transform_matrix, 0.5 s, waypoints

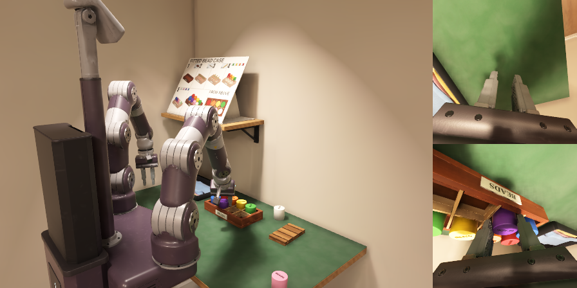R 467 85 58, 38 36 -85, -70 71 -1, 43. L 287 393 102, 3 -3 -100, -86 51 -4, 27. Base. Camera -343 -844 613, 62 75 -24, 77 -64 0
right matrix: -0.605 -0.702 0.375 0.467 -0.600 0.712 0.364 0.085 -0.523 -0.005 -0.853 0.058; gripper: 0.043
left matrix: -0.509 -0.861 0.028 0.287 -0.861 0.508 -0.028 0.393 0.009 -0.039 -0.999 0.102; gripper: 0.027
base: 0.000 0.000 0.000

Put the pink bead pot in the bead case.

right matrix: -0.605 -0.702 0.376 0.466 -0.601 0.712 0.363 0.085 -0.523 -0.006 -0.853 0.061; gripper: 0.058
left matrix: -0.509 -0.861 0.028 0.287 -0.861 0.508 -0.027 0.393 0.009 -0.037 -0.999 0.102
